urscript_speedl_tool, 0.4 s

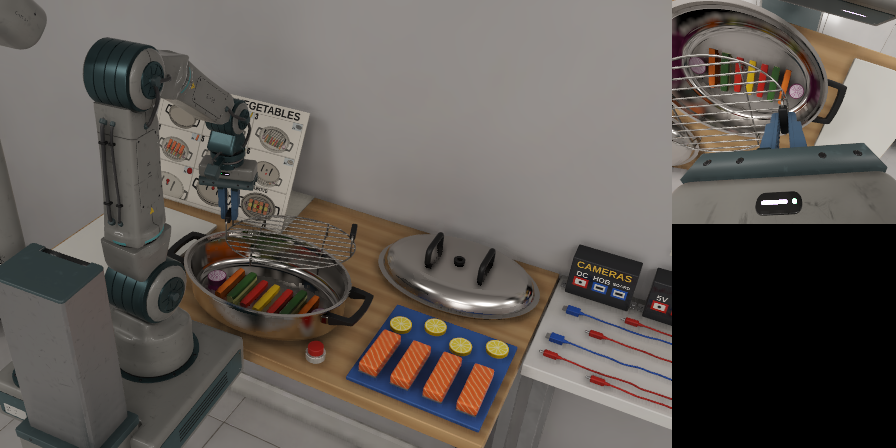R -189 872 1325, -1 100 -1, -99 -1 13, 12. Base. Camera 1067, 2 56 83, 100 -4 0

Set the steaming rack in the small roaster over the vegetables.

speedl(in_tool([-0.004, 0.075, 0.054, 0.01, -0.01, 0.71]), a=5)
rq_move(255)
set_base([0.000, 0.000, 0.000])
